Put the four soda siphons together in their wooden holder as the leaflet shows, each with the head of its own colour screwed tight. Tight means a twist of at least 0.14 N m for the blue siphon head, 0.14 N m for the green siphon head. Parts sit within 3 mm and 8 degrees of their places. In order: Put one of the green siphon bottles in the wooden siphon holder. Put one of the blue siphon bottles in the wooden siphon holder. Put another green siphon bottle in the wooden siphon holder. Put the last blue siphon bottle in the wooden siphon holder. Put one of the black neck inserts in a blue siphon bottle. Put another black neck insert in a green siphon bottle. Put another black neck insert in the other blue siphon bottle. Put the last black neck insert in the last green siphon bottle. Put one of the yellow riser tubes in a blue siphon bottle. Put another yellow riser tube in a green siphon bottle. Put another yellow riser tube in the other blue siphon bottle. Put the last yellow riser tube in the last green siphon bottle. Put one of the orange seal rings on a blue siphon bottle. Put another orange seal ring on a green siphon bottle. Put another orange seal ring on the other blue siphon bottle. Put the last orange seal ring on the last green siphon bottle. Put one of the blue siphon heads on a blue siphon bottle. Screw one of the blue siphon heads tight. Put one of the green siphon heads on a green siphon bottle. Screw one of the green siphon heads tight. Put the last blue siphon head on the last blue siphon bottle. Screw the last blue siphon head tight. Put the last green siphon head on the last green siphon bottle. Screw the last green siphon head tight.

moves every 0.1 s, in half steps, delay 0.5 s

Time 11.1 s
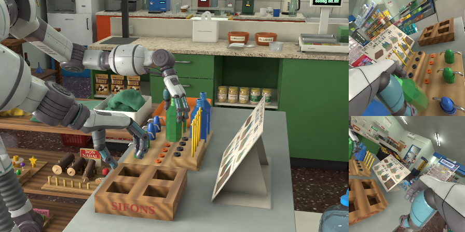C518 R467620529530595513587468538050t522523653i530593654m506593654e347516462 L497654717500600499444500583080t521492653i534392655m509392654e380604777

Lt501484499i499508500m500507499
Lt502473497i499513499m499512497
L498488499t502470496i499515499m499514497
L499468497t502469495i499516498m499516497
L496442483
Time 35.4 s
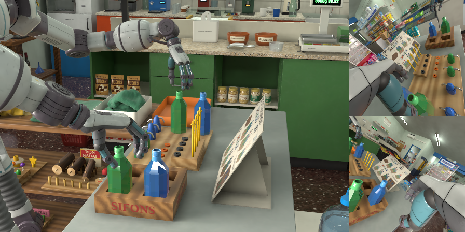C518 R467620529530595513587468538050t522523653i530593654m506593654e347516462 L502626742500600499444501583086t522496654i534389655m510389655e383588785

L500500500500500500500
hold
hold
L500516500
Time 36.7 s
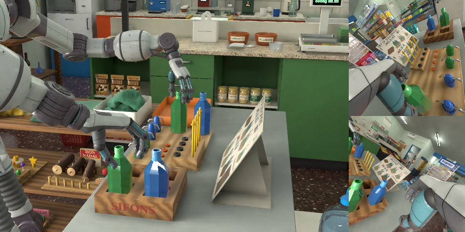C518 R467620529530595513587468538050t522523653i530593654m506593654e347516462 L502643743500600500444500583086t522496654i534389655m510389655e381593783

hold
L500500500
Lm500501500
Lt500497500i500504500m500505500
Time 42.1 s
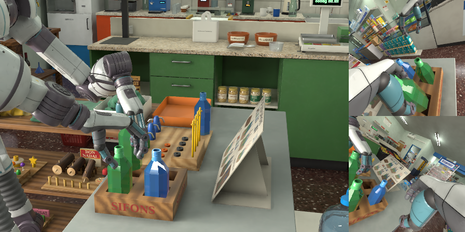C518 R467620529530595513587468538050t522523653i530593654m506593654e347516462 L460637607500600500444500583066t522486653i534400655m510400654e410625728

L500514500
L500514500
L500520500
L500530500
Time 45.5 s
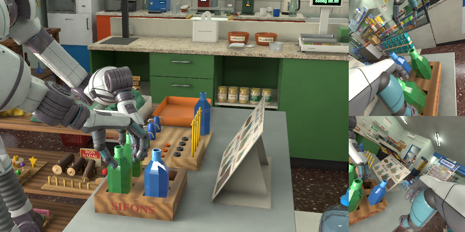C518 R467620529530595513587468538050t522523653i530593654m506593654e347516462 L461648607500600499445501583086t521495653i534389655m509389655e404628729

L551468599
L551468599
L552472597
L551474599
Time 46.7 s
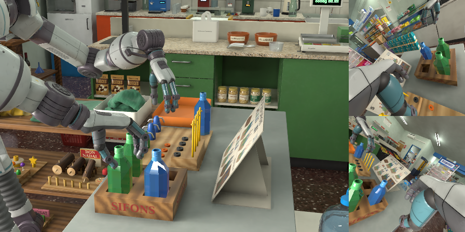C518 R467620529530595513587468538050t522523653i530593654m506593654e347516462 L487622658500600499445501584086t521495653i534389655m509389654e404606759

L552496600
L553498603
L551500602
L551500602
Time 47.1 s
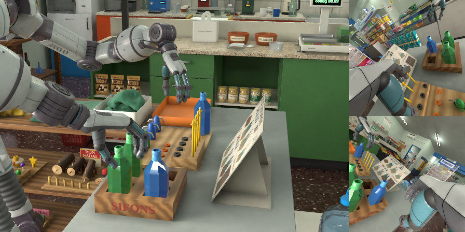C518 R467620529530595513587468538050t522523653i530593654m506593654e347516462 L498620679500600499445501583086t521495653i534389655m509389654e402599767

L552504600
L552508600
L551512599
L548518595
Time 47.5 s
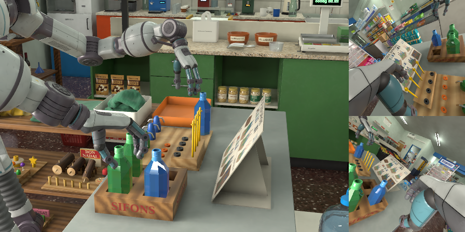C518 R467620529530595513587468538050t522523653i530593654m506593654e347516462 L510619701500600499445501583086t521495653i534389655m509389654e401595771

L540528578
L532536558
L517536532
L507528512
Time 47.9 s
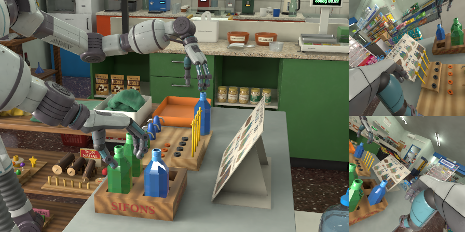C518 R467620529530595513587468538050t522523653i530593654m506593654e347516462 L521620722500600499445501583086t521495653i534389655m509389654e404591771

L499516502
hold
L500500500
hold
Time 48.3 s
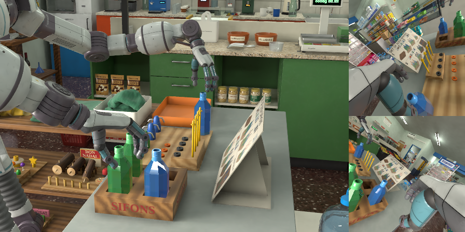C518 R467620529530595512587468538050t522523653i530593654m506593654e347516462 L528626737500600499445501583086t521495653i534389655m509389654e408589769

hold
hold
L500518500500498500500
L500540500e496510500
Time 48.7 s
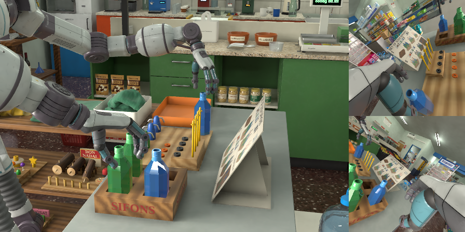C518 R467620529530595513587468538050t522523653i530593654m506593654e347516462 L529629738500600499445501583086t521495653i534389655m509389654e408590769

L500570500500498500500e493520496
L502584501
L500586500
L502570501
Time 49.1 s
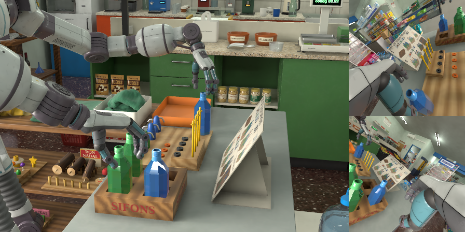C518 R467620529530595513587468538050t522523653i530593654m506593654e347516462 L529629738500600500445500583086t521495653i534389655m509389654e408590768

L500550500
L498534499
L498516499
hold
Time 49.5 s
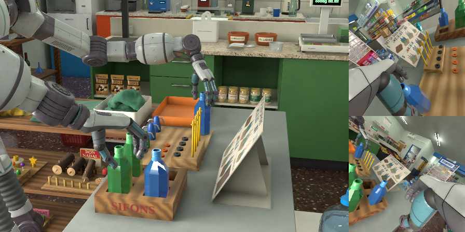C518 R467620529530595513587468538050t522523653i530593654m506593654e347516462 L529644738500600499444500583086t521495653i534389655m509389654e407594767

hold
hold
Lt500498500i500501500m500502500
Lt500495500i500504500m500505500
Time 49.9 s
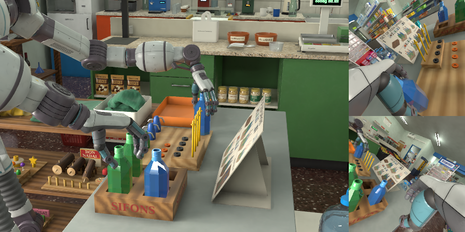C518 R467620529530595513587468538050t522523653i530593654m506593654e347516462 L529654738500600499444501583086t521495653i534389655m509389654e406598764

Lt500495500i500505500
Lt500495500i500505500m500505500
Lt500496500i500505500m500505500
Lt500496500i500505500m500505500
Lt500496500i500505500m500505500
Lt500501500i500505500m499500500
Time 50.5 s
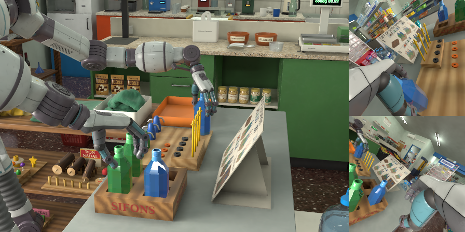C518 R467620529530595513587468538050t522523653i530593654m506593654e347516462 L529654738500600500443501583080t522492653i534391655m509392655e406598764

Lt500490500i499504500m500504499
Lt501478498i499509499m500510498
L500498500t502469495i499513498m500514497
L496482495i499514498
L489462488t502469495i499516498m499516497
L468444465
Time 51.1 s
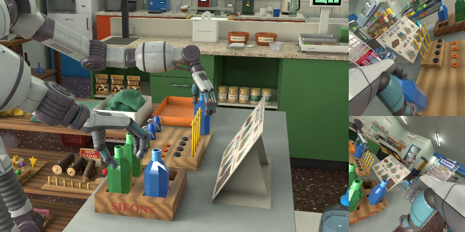C518 R467620529530595513587468538050t522523653i530593654m506593654e347516462 L529654738500600500444501583070t522488653i534399655m509398655e406598764

L446438439
L430448424
L427456418e452498534
L426466415
L430468413
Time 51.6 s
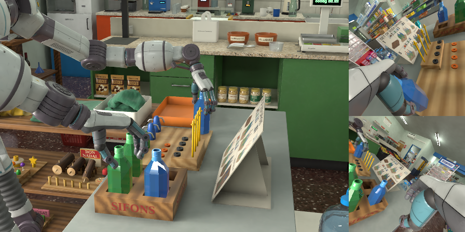C518 R467620530530595513587468538050t522523653i530593654m506593654e347516462 L528651737500600500443500582066t522485653i534399654m509398654e405598766

L433468407
L438468404
L443470400
L447474397
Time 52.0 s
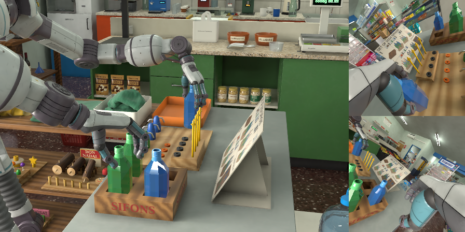C518 R467620529530595513587468538050t522523653i530593654m506593654e346516462 L515641722501600500443500582066t522485653i534399654m509399654e395598773

L451476395
L456480394
L463480391
L470482388
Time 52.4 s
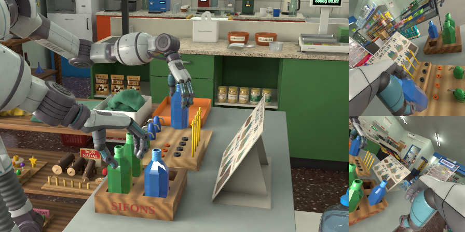C518 R467620529530595513587468538050t522523653i530593654m506593654e347516462 L501634704501600500443500582066t522485653i534399654m509399654e390599776

L476486385
L481488386
L486490384
L492492383
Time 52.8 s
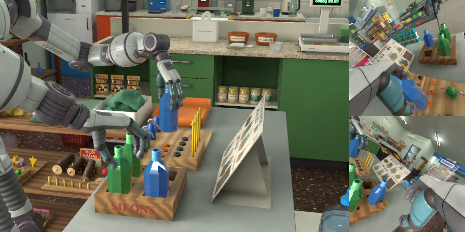C518 R467620529530595513587468538050t522523653i530593654m506593654e347516462 L490630682500600500443500582066t522485653i534399654m509399654e392602772

L497496382
L503498383498502499500
L509500385
L514502385
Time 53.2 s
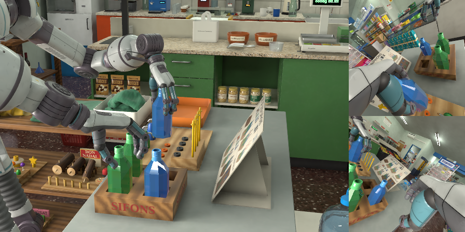C518 R467620529530595512587468538050t522523653i530593654m506593654e347516462 L485628658500600500444500583066t522485653i534399654m509399654e401608761

L518504386
L520512391
L516524408
L513530432
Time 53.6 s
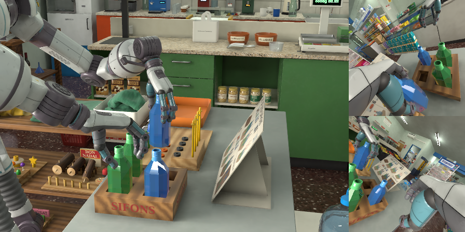C518 R467620529530595512587468538050t522523653i530593654m506593654e347516462 L485627634500600500444500583066t522485653i534399654m509399654e412613744

L505532463
L503526488
L500514500
hold
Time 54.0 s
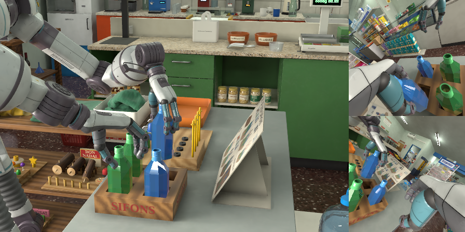C518 R467620529530595512587468538050t522523653i530593654m506593654e347516462 L488629610499600500444500583066t522485653i534399654m509399654e422615725

L499496502
hold
L500500500
L499508502503500499500t501470495m500516497
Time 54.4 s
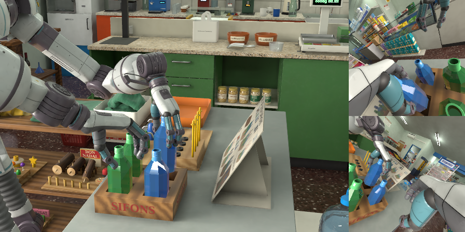C518 R467620529530595513587468538050t522523653i530593654m506593654e347516462 L490636601500600499444500583066t522485653i534399654m509399654e423618716

L497516501504500498500
L497518501
L500514500
L500514500
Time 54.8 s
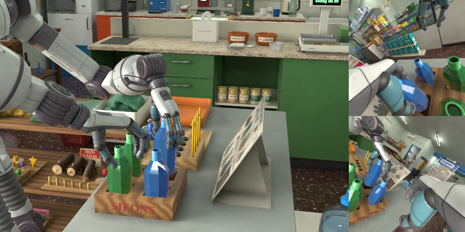C518 R467620529530595513587468538050t522523653i530593654m506593654e347516462 L490637601500600499444501583066t522485653i534399654m509399654e423618717

L500518500
L497530501
L500538500
L500540500
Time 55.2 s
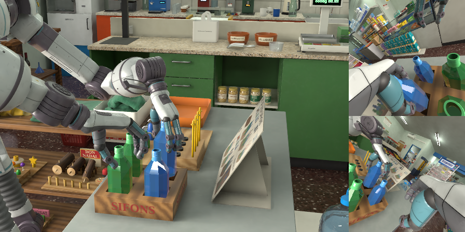C518 R467620529530595513587468538050t522523653i530593654m506593654e347516462 L490640601501600501444500583066t521485653i534399654m509399655e422619717

L500534500
L497524501
L499514502
L500504500
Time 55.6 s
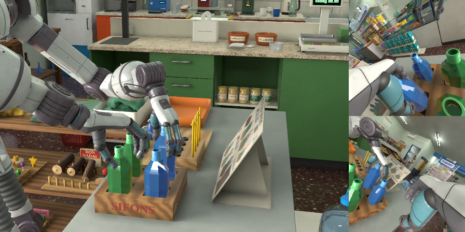C518 R467620529530595513587468538050t522523653i530593654m506593654e347516462 L490645601501600501444500583066t521485653i534399654m509399655e420620717

hold
hold
hold
L500502500t500484499i499508500m500508499
